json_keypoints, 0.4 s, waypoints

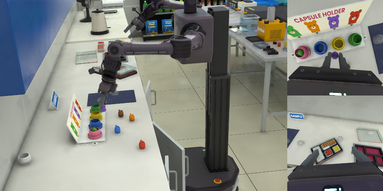R 404 -370 1109, 75 8 -66, 21 -97 11, 110. L 565 428 965, 31 -10 -94, -30 -95 0, 24. Base. Camera 450 2042 1664, -5 -92 -39, -100 8 -6
{"right": {"points": [314.8, -379.4, 1187.7, 391.0, -306.3, 1101.2, 417.8, -432.7, 1115.9]}, "left": {"points": [528.0, 440.6, 1078.6, 559.0, 407.7, 965.3, 572.0, 449.2, 965.1]}, "base": [0.0, 0.0, 0.000]}

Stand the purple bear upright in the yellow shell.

{"right": {"points": [314.3, -379.8, 1187.8, 390.6, -306.7, 1101.4, 417.4, -433.1, 1116.0]}, "left": {"points": [564.2, 404.6, 1078.4, 602.7, 383.9, 965.1, 604.1, 421.5, 965.0]}, "base": [-0.1, 0.2, 0.000]}
